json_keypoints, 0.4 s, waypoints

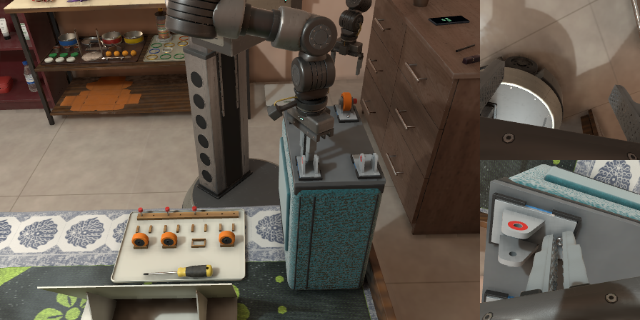R 524 -345 905, 1 0 -100, -95 32 -1, 8. L 130 525 673, 0 -1 -100, 100 4 0, 110. Base. Camera 966 -1043 1521, -54 58 -61, 75 67 -4
{"right": {"points": [522.9, -344.9, 1024.9, 537.1, -349.2, 905.0, 510.9, -340.5, 904.8]}, "left": {"points": [130.8, 526.1, 793.1, 195.4, 528.3, 672.9, 65.5, 522.5, 673.4]}, "base": [0.0, 0.0, 0.000]}

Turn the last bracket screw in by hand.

{"right": {"points": [522.9, -346.6, 1025.0, 526.9, -356.4, 905.0, 520.8, -337.3, 904.9]}, "left": {"points": [131.1, 525.7, 793.4, 195.7, 528.0, 673.2, 65.8, 522.2, 673.7]}, "base": [0.0, 0.0, -0.001]}
